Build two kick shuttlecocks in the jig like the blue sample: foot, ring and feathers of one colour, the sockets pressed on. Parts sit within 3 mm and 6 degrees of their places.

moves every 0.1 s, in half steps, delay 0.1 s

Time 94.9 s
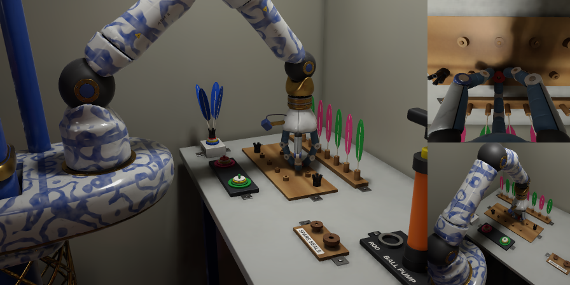C521 R548610506500600500524500597020t500482647i516509648m484509647e495490482

R500496500i496497498
R500492500
R500484500
R500470500
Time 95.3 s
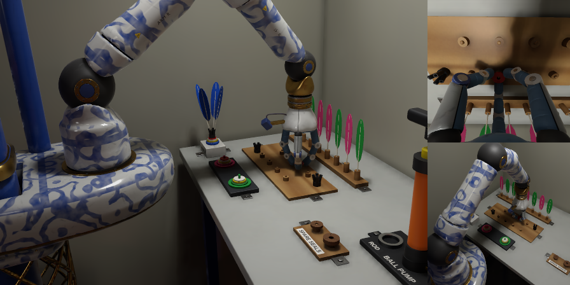C521 R548609506500600500524500597020t500482646i515509647m484509646e495490482

R486464492
R461464479
R436474465
R418488456
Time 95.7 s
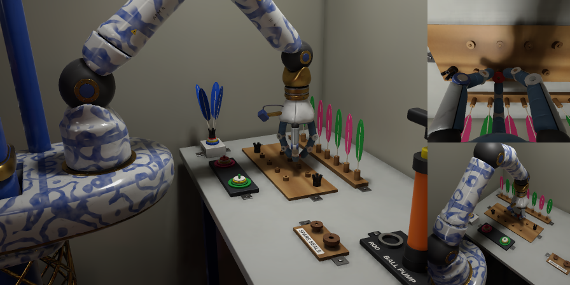C521 R545602504500600500524500597020t500482646i515509647m484509647e490484480

R411500452
R408502450
R413502452
R420502457
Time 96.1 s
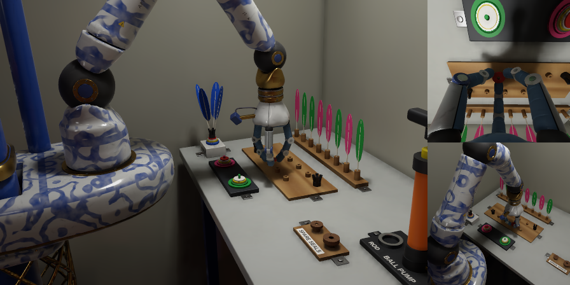C521 R527601494501600500524500597020t500482646i515509647m484509646e480474475

R438502466
R459500478
R479500488
R491500495
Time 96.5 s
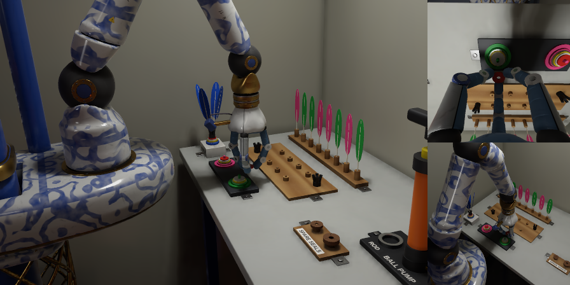C521 R514602487501600500524500597020t500482646i515509647m484509646e473470472

R497500497
hold
hold
hold
hold
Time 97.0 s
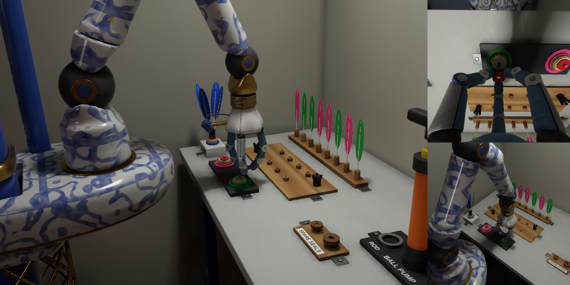C521 R512602486500600500524500597020t500482646i515509647m484509646e473469472

hold
R488504498
R478508496
R478510496
R485510499
